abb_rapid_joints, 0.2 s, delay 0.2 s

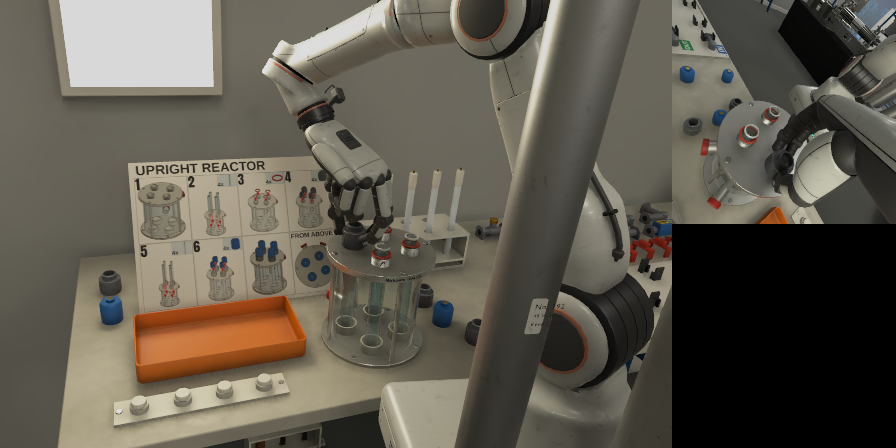R joints -32 22 92 -54 127 123, 461 183 224, 1 -1 -100, -71 -71 0, 30, tips 14 41 175, 35 90 178, 9 95 178, -15 61 79, -32 59 72. Torso joints 494. Base. Camera -405 374 642, 89 -16 -42, -15 -99 7
MoveAbsJ [-31.7,22.1,92.1,-54.2,127.4,122.6], vmax, fine, tool0;
g_MoveTo 30.3;
Set_thumb [13.8,41.0,175.3];
Set_index [35.1,90.5,177.5];
Set_middle [9.4,94.7,178.2];
Set_ring [-14.6,61.0,79.3];
Set_little [-31.5,59.3,72.2];
Set_torso [493.9];
Set_base [0.0,0.0,0.0];

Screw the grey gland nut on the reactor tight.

MoveAbsJ [-31.6,21.9,92.2,-53.6,127.2,122.3], vmax, fine, tool0;
g_MoveTo 32.5;
Set_thumb [13.4,39.8,175.4];
Set_index [35.2,91.6,177.5];
Set_middle [9.6,96.3,178.3];
Set_ring [-14.9,61.4,78.8];
Set_little [-30.4,59.3,72.8];
Set_base [0.0,0.1,0.0];
